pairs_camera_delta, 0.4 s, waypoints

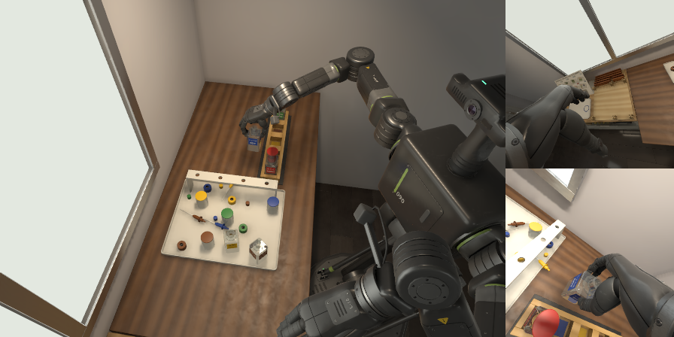R 5 -135 1304, 0 61 79, -98 -16 12, 45, tips 15 16 124, 23 76 125, 6 76 125, -10 42 56, -22 41 51. L 105 254 555, 1 62 79, 96 -22 17, 96, tips 15 12 123, 21 -106 124, 4 -106 125, -13 -107 122, -28 -104 102. Base. Camera 1154, 0 -61 -79

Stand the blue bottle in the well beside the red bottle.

R: position x=+73 y=+3 z=+57 rotation rx=+0.0 ry=-1.2 rz=-1.9 grip=-15 thumb thumb_x=+0 thumb_y=+20 thumb_z=-4 index index_x=-1 index_y=-11 index_z=-2 middle middle_x=+0 middle_y=-11 middle_z=-3 ring ring_x=+0 ring_y=+1 ring_z=+0 little little_x=+0 little_y=+1 little_z=+0 | L: position x=+1 y=-1 z=+0 | base forward=+0 left=+0 turn_left=+0.0
